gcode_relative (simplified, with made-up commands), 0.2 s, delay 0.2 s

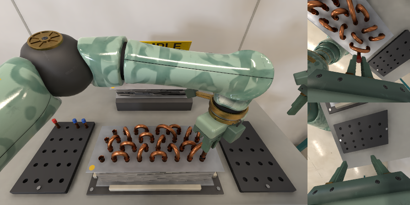R 444 -436 223, -1 0 -100, 100 1 -1, 70. L 382 -148 197, 0 0 -100, 51 -86 0, 14. Base. Head 0 41. Camera 174 0 526, 76 0 -65, 0 -100 0

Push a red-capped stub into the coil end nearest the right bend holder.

T2 G91 G1 X0.3 Y-0.2 Z-7.5 A0.0 B0.0 C0.0 S0.0
